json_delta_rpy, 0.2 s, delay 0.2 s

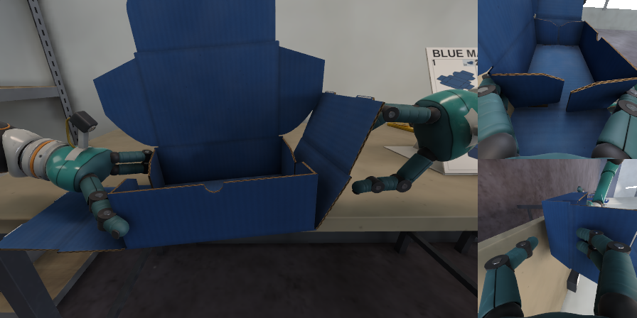R 438 -161 868, 3 89 -46, 1 46 89, 60, tips 0 -39 146, 12 37 147, -12 38 146. L 461 122 821, 1 -96 -27, -100 -1 -1, 126, tips 0 99 130, 12 -84 141, -12 -81 143. Base. Head 0 22. Camera 192 0 973, 93 0 -37, 0 -100 0

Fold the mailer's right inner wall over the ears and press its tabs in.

{"right": {"position": {"x": 1.6, "y": -13.0, "z": -4.7}, "rotation": {"roll": 0.3, "pitch": 0.0, "yaw": 0.0}, "grip": 0.48}, "left": {"thumb": {"thumb_x": 0.0, "thumb_y": 8.2, "thumb_z": -5.4}, "index": {"index_x": 0.0, "index_y": -8.1, "index_z": -3.6}, "middle": {"middle_x": 0.0, "middle_y": -5.7, "middle_z": -2.6}}}
